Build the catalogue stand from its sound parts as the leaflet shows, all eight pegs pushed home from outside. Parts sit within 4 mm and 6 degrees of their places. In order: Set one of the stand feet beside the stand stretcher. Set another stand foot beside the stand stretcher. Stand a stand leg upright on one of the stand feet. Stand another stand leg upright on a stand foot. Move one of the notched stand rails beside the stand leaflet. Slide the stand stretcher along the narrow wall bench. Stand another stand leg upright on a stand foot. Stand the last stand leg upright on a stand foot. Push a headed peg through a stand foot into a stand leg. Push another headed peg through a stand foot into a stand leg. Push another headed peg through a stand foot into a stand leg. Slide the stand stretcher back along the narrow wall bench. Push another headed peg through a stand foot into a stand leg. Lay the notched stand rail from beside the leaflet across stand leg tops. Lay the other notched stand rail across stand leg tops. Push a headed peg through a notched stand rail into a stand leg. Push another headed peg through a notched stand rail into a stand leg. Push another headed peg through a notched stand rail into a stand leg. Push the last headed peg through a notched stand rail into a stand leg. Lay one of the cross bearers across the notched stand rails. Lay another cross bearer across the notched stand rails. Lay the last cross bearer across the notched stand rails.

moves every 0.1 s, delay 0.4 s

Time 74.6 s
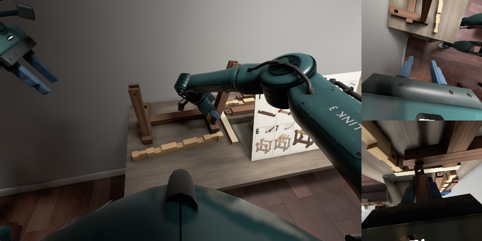C549 R537617362565576506480510597032e551543312 L413561332526597504519500402043e371533265 E500548

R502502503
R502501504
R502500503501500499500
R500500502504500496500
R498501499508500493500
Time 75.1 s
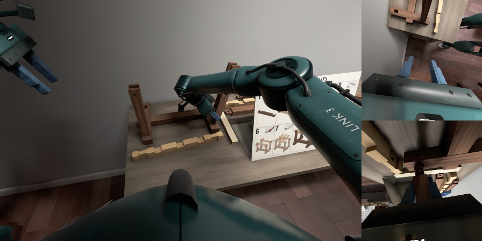C549 R537619362565576506480510597032e550544312 L413561332526597504519500402043e371533265 E500548

R497503497509500491500
R497503497508500491500
R497506498505500495500
R498509498
R498511498
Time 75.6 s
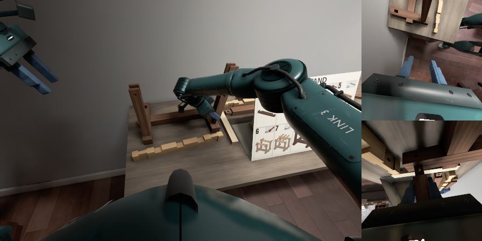C549 R538620363569572510480506598032e548545312 L413561332526597504519500402043e371533265 E500548

R498510498
R499508498e501511499
R500506499e503511499
hold
hold
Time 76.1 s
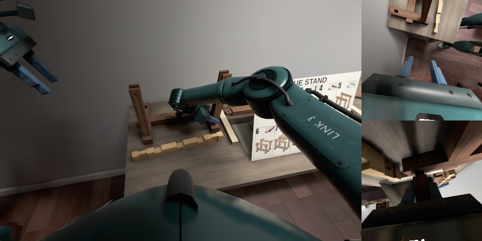C549 R536624362575565515481499598032e544549311 L413561332526597504519500402043e370533265 E500548

hold
R500501499500500500511
hold
hold
hold
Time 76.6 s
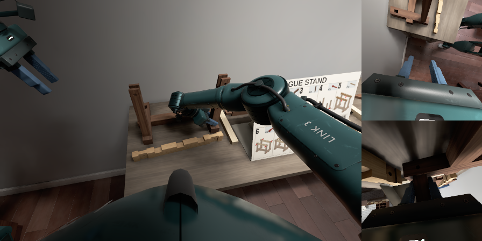C549 R536627361575565515481499598032e544553310 L413561332526597504519500402043e371533265 E500548

R498499500
R496497500
R492493499
R487488497
R481484494499500503500
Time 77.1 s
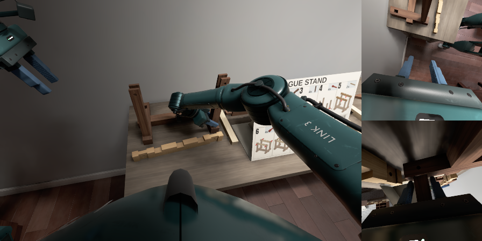C549 R536627361575565515481499598043e544553310 L413561332526597504519500402043e371533265 E500548

R477483491499500507500
R477485487499499513500
R478488481498499520500
R479491476496499525500
R478494470495498528500
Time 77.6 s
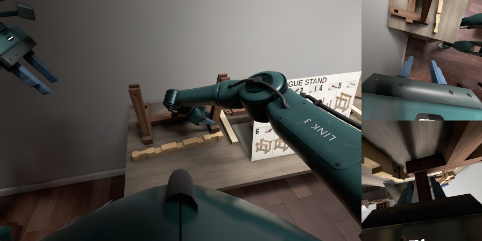C549 R530622360573566515481499598043e542550310 L413561332526597504519500402043e371533265 E500548

R474496467494497528500
R468499466493496527500
R465504470492496524500
R464511475492497519500
R469516482493498514500
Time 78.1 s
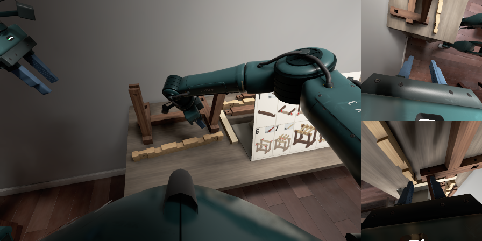C549 R518615349543589513478496598043e559539312 L413561332526597504519499402043e371533265 E500548

R477517488495499510500
R486515494497500506500
R494510498
R499506500
hold
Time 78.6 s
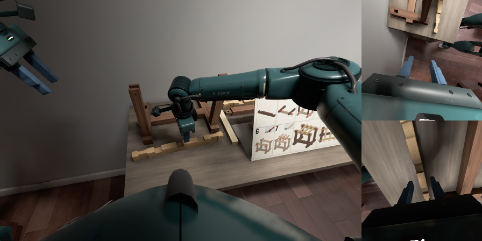C549 R501618334505600503473499596043e568545311 L413561332526597504519500402043e371533265 E500548

hold
hold
R500504500
R500510500
R500516500
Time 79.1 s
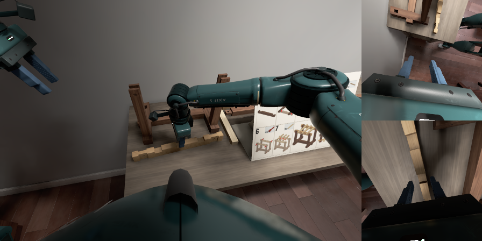C549 R497623333499600500473500596043e567549311 L413561332526597504519500402043e371533265 E500548

R500520500
R500520500
R500517500
R500512500
R500508500
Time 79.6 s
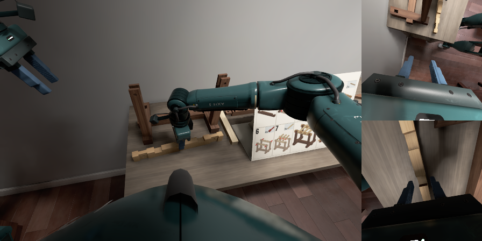C549 R497627333499600500473500596043e566551311 L413561332526597504519500402043e371533265 E500548

R500504500
hold
R500500500
hold
hold
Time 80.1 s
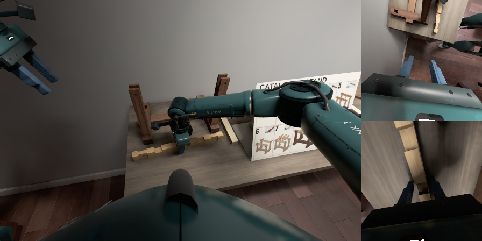C549 R497635333499600500473500596043e565555310 L413561332526597504519500402043e371533265 E500548

R500500500500500500460
R500500500500500500460
R501500500500500500462
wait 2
R500500500
R500498500
R500495500
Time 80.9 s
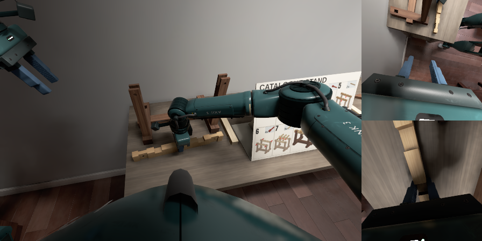C549 R497635333499600500473500596024e565555310 L413561332526597504519500402043e371533265 E500548

R500487499
R500478498
R503471494500502499500
R507466488500504498500
R514467480501505497500
R522470473501507496500
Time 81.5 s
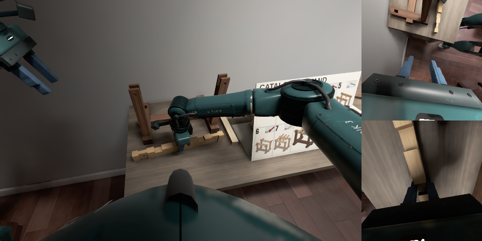C549 R497633332500600500474500596024e565554310 L413561332526597504519499402043e371533265 E500548

R530476470501508496500
R537481470500508495500
R543488473499507495500
R548493476499505495500
R551497479499502495500e540491481
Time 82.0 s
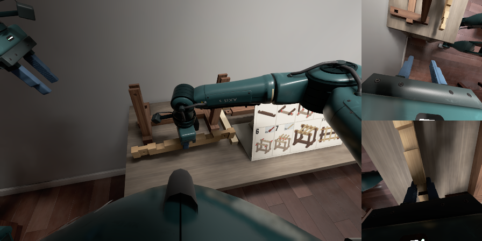C549 R502618326503600502479499598024e573544310 L413561332526597504519499402043e371533265 E500548

R553499484498500496500e543493476
R552501489498498498500e544495471
R553503494498497499500
R553504498498497499500
R554506502498497500500
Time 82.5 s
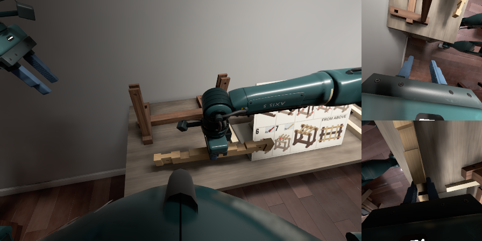C549 R527611310512599502491499600024e593538303 L413561332526597504519499402043e370533265 E500548

R554506505499498501500
R555507506500498502500
R554508507
R554508509500499502500
R554509510500499503500
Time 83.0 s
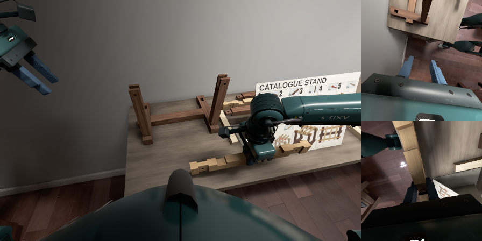C549 R556613308514599499486503599024e617538283 L413561332526597504519500402043e370533265 E500548

R555510510501500503500
R554510509501500502500
R553511509501499502500
R551513509501499503500
R550515508501500503500
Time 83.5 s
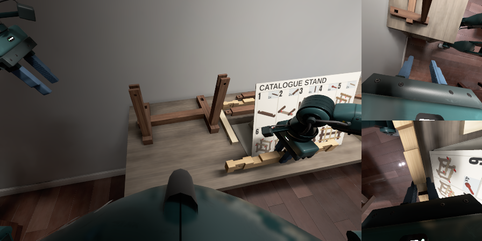C549 R586617313509600499483503599024e630540260 L413561332526597504519499402043e370533265 E500548

R544516506501500503500
R534515505501500502500
R522514503
R511512501500500500500
R504509501e499499506
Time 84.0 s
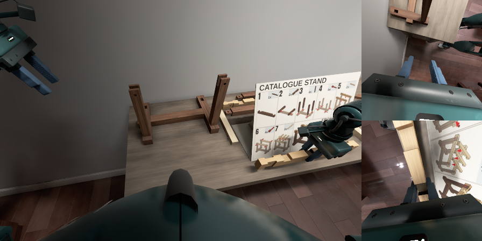C549 R615625317503600500482501598024e632541250 L413561332526597504519500402043e370533265 E500548

R501505500e500497505
R500502501
hold
hold
hold
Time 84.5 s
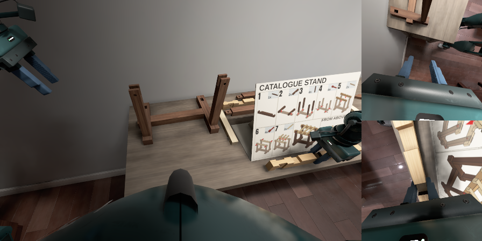C549 R626633319500600500482500598024e632542252 L413561332526597505519500402043e370533265 E500548

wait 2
R500504500
R500507500
R500506500
R500503500
hold
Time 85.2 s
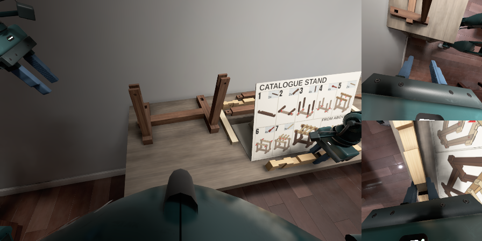C549 R626633319500600500482500598024e631541253 L413561332526597504519500402043e370533265 E500548

hold
R500500500500500500511
hold
hold
hold
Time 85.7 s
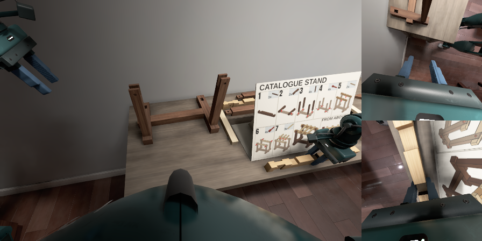C549 R626636319500600500482500598024e631542254 L413561332526597504519500402043e370533265 E500548

hold
R500497500
R500492500
R499483500
R498476500
R496467502
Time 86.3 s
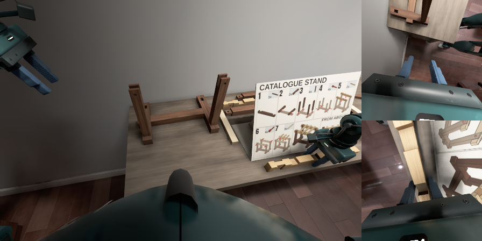C549 R626636319500600500482500598035e631542255 L413561332526597504519500402043e371533265 E500548

R492460504499500501500
R485455507
R478453510499500501500
R473453511499500501500
R469454512499500501500
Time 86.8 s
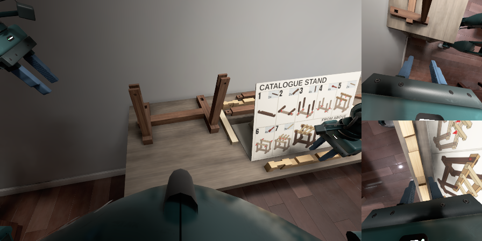C549 R625622320500600500482499598035e632540250 L413561332526597504519500402043e370533265 E500548

R468455511499500501500
R467455511
R469457510e493485520
R470458510500501500500e493483518
R471457509e492483518
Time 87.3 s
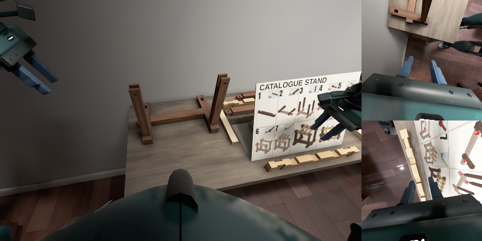C549 R611597325498600499482500598035e632537252 L413561332526597504519500402043e371533265 E500548

R472459508500500499500
R475462507
R479466506501499499500
R484475505
R490484503
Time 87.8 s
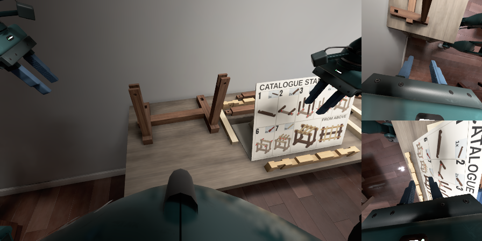C549 R595573330499600499483500598035e628529262 L413561332526597504519500402043e371533265 E500548

R496493502
hold
hold
hold
R500500500
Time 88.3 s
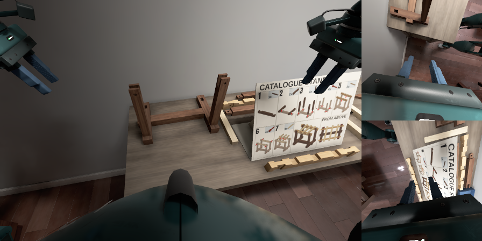C549 R586559332500600500482500598035e624523269 L413561332526597504519500402043e371533265 E500548

B500498500
B498494499
B496488498
B495481497
B494475496
B492471495
B491468495
